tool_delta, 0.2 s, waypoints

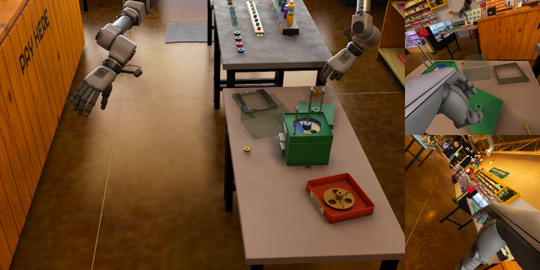R -359 895 1399, -35 90 -24, -35 -37 -86, 96, tips 15 -12 123, 26 105 124, 5 106 125, -16 106 122, -40 102 103. L 493 1000 1793, -17 93 32, 79 -7 61, 37, tips 15 -21 124, 23 -73 125, 5 -72 125, -11 -40 66, -27 -38 60. Base. Camera 1179, 0 58 81, 100 1 0

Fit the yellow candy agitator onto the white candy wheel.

R500500501t500500500 L535521536487502532500t500500500i500499500m500500500r500500499l500501499 B500500500
